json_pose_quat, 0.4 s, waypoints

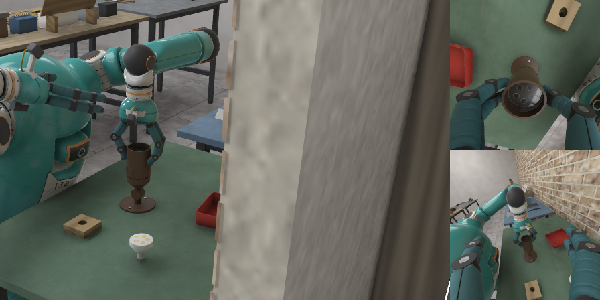R 301 -236 1194, 30 92 -25, 93 -34 -13, 126, tips 0 -75 146, 12 74 147, -12 74 147. L 348 -33 983, 0 0 -100, -99 -16 0, 49, tips 0 34 145, 12 -33 146, -12 -33 146. Camera 920 -1236 1563, -26 88 -38, 95 31 7
{"right": {"position": [0.301, -0.236, 1.194], "rotation": [0.391, -0.669, -0.422, -0.470], "gripper": 0.126, "thumb": [0.000, -0.075, 0.146], "index": [0.012, 0.074, 0.147], "middle": [-0.012, 0.074, 0.147]}, "left": {"position": [0.348, -0.033, 0.983], "rotation": [0.002, -0.762, 0.647, -0.001], "gripper": 0.049, "thumb": [0.000, 0.034, 0.145], "index": [0.012, -0.033, 0.146], "middle": [-0.012, -0.033, 0.146]}}

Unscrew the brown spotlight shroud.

{"right": {"position": [0.301, -0.236, 1.193]}, "left": {"position": [0.348, -0.032, 0.983], "rotation": [0.002, -0.970, 0.243, 0.000], "gripper": 0.035, "thumb": [0.000, 0.005, 0.135], "index": [0.012, -0.010, 0.140], "middle": [-0.012, -0.010, 0.140]}}
